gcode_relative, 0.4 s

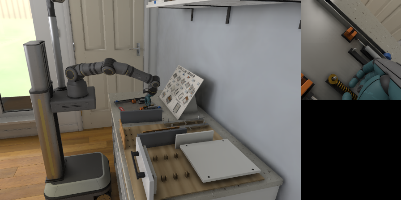R 537 -108 12, -4 -21 -98, -11 97 -20, 5, tips 15 27 90, 15 52 92, 5 36 60. Base. Camera 182 -1472 627, 25 90 -37, 97 -26 2

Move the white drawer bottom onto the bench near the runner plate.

G91 G1 X0.0 Y0.1 Z28.4 A0.0 B0.0 C0.0 S4.7
M100 (middle) 0.0 0.0 1.2
